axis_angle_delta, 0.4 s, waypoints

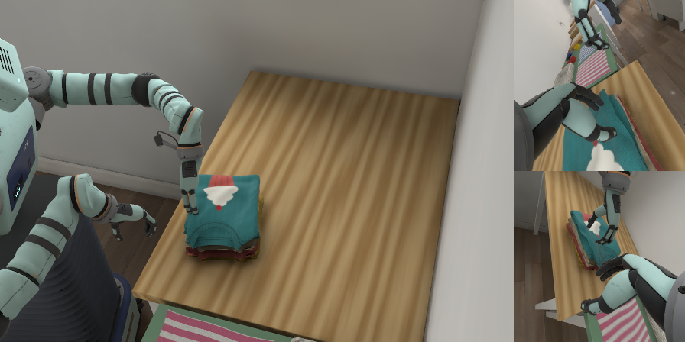R 459 -185 159, -10 -4 -99, 91 40 -10, 49, tips 13 9 104, 18 70 105, 4 70 105. L 570 -55 121, 0 2 -100, -13 99 2, 44, tips 13 -12 104, 18 -67 105, 3 -68 105. Base. Camera 861 -998 1211, -9 69 -72, 100 6 -7

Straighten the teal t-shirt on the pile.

right position: 0.0 0.0 0.0; rotation: 0.04 1.00 -0.06 0.1; thumb: 0.0 0.0 0.0; index: 0.0 0.0 0.0; middle: 0.0 0.0 0.0
left position: 0.5 0.6 1.7; rotation: 0.49 0.09 0.87 10.4; gripper: 4.7; thumb: 0.0 0.2 0.0; index: -0.1 -0.1 0.0; middle: 0.0 -0.1 0.0
base: 0.0 0.0 0.0
